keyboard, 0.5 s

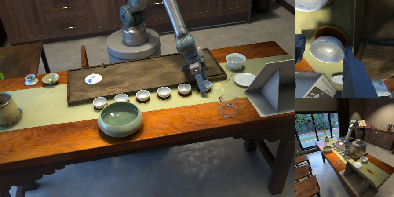R 233 975 1376, 40 91 1, 14 -7 99, 78. Base. Camera 977, -4 61 79, 100 6 0

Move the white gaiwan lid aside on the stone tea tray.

> a9 r36 w4
